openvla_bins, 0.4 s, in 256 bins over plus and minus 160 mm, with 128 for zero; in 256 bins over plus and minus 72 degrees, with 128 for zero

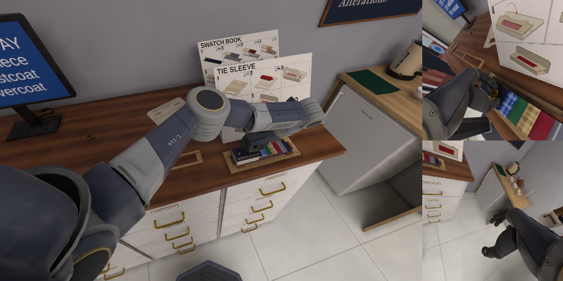R 499 261 257, 0 64 77, 51 -66 55, 63, tips 15 8 124, 24 85 125, 6 86 125, -10 40 66, -21 39 60. L 160 28 683, 0 64 77, 98 17 -14, 22, tips 16 -29 124, 24 -65 126, 7 -68 125, -10 -40 66, -22 -40 59. Base. Head 21 50. Camera 604, 0 -64 -77

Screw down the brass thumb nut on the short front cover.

128 128 128 128 128 128 166 128 128 128 128 128 128 128 128 128 128 128 128 128 128 128 128 128 128 128 135 137 10 129 121 125 127 132 127 127 134 126 128 128 126 129 128 126 128 128 128 128 128
